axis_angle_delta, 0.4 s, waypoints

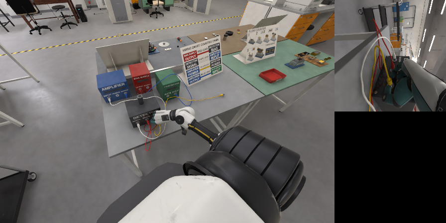R 435 -264 911, 74 -6 -66, 20 97 14, 14, tips 19 26 108, 18 65 108, 6 44 64, -10 42 57, -22 41 52. Base. Head -38 52. Camera 49 -51 1536, 48 -38 -79, -62 -79 0

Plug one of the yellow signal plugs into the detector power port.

position: -1.6 2.4 3.7; rotation: -0.54 -0.46 0.71 7.1; gripper: 1.4; thumb: -0.2 0.1 -0.1; index: -0.1 0.2 0.0; middle: 0.0 -0.1 0.9; ring: 0.0 -0.1 0.7; little: 0.1 -0.2 0.7
base: 0.0 0.0 0.0
